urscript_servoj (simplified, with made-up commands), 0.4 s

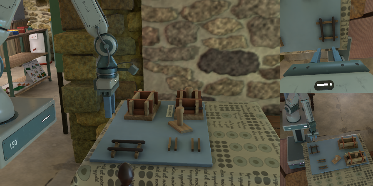R joints -39 24 -10 133 12 23 19, 374 200 878, 1 1 -100, 1 -100 -1, 36. Torso joints 523. Camera 651 -784 1249, -17 94 -29, 99 17 -3
servoj([-0.6754, 0.4132, -0.1659, 2.3183, 0.2050, 0.4052, 0.3233])
rq_move(171)
set_torso([0.523])

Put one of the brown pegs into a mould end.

servoj([-0.5142, 0.5432, -0.0803, 2.3825, 0.2276, 0.2117, 0.2043])
